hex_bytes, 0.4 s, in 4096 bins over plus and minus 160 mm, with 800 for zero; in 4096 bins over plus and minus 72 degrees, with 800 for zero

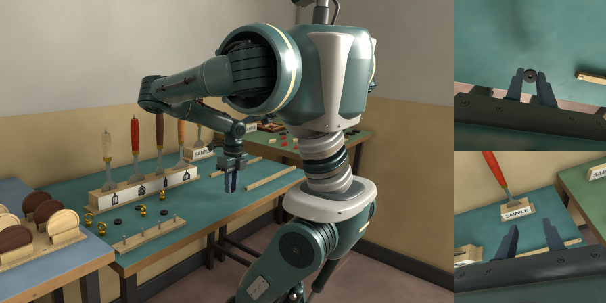R 102 294 1394, -60 50 63, 72 0 69, 42. L 34 459 1062, 0 100 0, 66 0 75, 23. Base. Camera 502, 1 30 95, 100 -4 0

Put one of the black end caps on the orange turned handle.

8008008008008008009D2A907DB43F7E17FD7F9FF4800800800
